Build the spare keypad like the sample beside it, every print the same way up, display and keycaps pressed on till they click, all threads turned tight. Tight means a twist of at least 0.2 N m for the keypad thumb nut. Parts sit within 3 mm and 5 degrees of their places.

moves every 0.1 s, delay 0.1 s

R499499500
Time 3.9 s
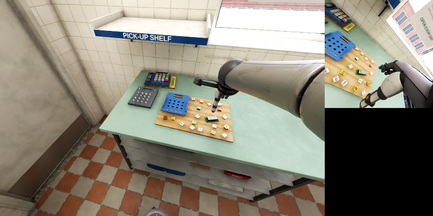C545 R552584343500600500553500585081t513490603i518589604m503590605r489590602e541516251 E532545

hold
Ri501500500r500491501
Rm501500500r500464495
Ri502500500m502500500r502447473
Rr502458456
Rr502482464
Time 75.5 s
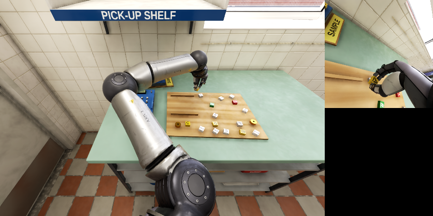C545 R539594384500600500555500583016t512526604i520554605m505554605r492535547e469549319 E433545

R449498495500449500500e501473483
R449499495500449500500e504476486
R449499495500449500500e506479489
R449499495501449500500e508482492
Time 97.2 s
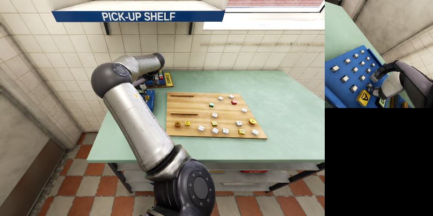C544 R467603379501600501400501500029t512518604i519559604m505559604r492534555e468541315 E433545

R501502500498508497500i502506502m501507504
R500503498499515497500
R499503497499518498500
R498502496500517498500e487499487
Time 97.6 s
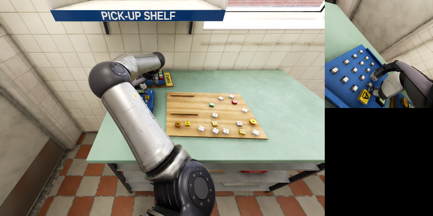C545 R468602378503600500400503508031t512518604i520562606m506562606r492534555e468540313 E433545

R499494497499512498500m500504501
R499486498i500502499
R499485499i499499499m499503500
Ri499497499m499498499
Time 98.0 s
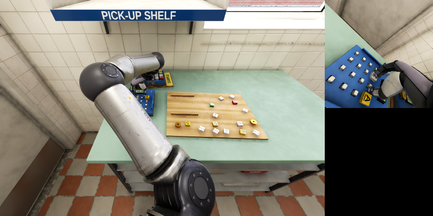C545 R468600377504600499402504521035t512518604i521565606m506566607r492534555e465539309 E433545

R500494498500501500500i499497499m499496498
R500497499
Ri500499500m500498499
Ri500499500
R501498498
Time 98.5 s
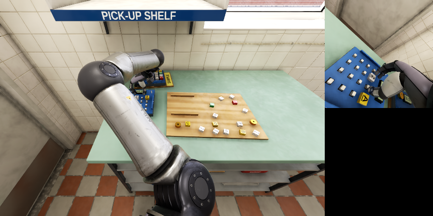C545 R468598377504600499403504522031t512518604i520562605m505562605r492534555e465538308 E433545

R507494496
R515490492501502500500
R531489485501509500500e502490492
R547491478501517501500e502488489
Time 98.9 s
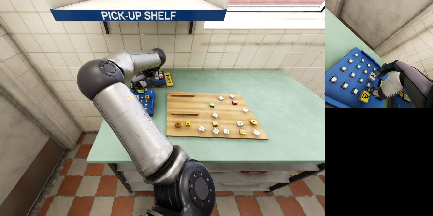C545 R472596376504600499403504524031t512518604i520561605m505562605r492534555e466536307 E433545

R563495471500526501500e503486489
R573497466500531501500e506485491
R579498463500534500500e509486494
R582499461500535500500e512488499
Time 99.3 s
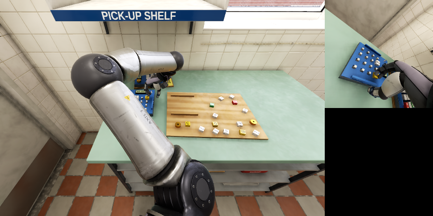C545 R489595368503600499412503547031t512518604i520561605m505562605r492534555e467533304 E433545

R583500461500536500500e516490504
R583500461500536500500e521491510
R583500461500536500500e525493514
R583500461500536500500e530494518
